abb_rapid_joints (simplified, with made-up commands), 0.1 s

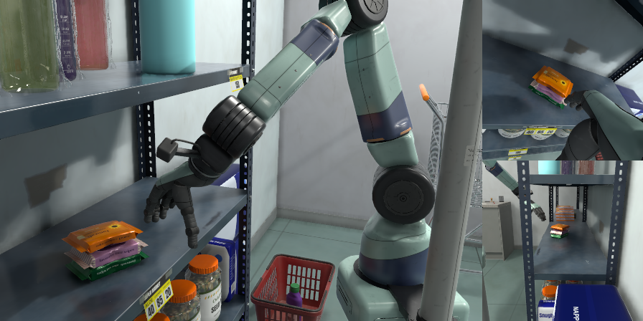R joints -69 20 56 111 -64 64 118, -91 465 946, -5 12 -99, 77 63 4, 96, tips 15 -18 120, 21 111 121, 4 111 123, -13 112 119, -28 109 99. Camera -843 396 1284, 96 -7 -27, -7 -100 2
MoveAbsJ [-69.3,19.6,55.7,110.6,-63.7,64.0,118.4], v10, fine, tool0;
g_MoveTo 96.0;
Set_thumb [15.2,-17.6,120.2];
Set_index [21.3,110.8,121.4];
Set_middle [3.8,111.3,122.6];
Set_ring [-12.6,111.8,119.2];
Set_little [-27.7,108.8,99.2];

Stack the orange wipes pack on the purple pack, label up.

Stop;
